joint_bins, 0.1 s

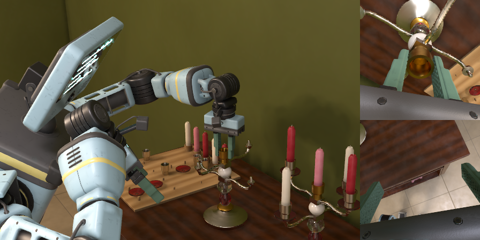R joints 124 46 -43 136 -87 110 -114, 401 -179 355, 54 20 -82, 34 -94 0, 110. L joints 134 36 -92 78 -81 98 -80, 598 241 228, 0 1 -100, -84 54 0, 32. Torso joints 351. Base. Camera 493 -1256 928, -2 93 -37, 100 0 -4

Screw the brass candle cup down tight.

128 128 128 128 128 128 128 255 128 128 129 129 128 128 87 50 128 128 128 128
